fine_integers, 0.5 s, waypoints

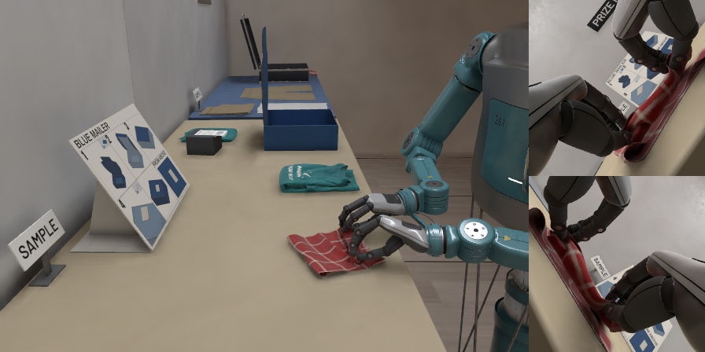R 474 -46 28, 76 -12 -64, 64 31 70, 0, tips 17 44 121, 21 58 125, 4 57 124. L 483 70 29, 76 -11 -64, -57 36 -73, 3, tips 16 -39 124, 20 -57 125, 4 -57 125. Base. Camera 750 882 503, -8 -94 -34, -100 9 -2
47423,-4577,2847,14146,18463,5209,0,1678,4368,12147,2122,5766,12494,375,5652,12444,48256,6965,2857,-12926,20053,-7266,340,1617,-3870,12393,2045,-5688,12514,405,-5732,12538,0,0,0

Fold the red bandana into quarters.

47332,-4310,3190,14145,18464,5210,2115,1495,2671,12434,2123,6589,12517,379,6647,12557,48112,6885,3204,-12922,20055,-7272,2668,1453,-2041,12449,2132,-6587,12523,410,-6667,12553,6,-1,0
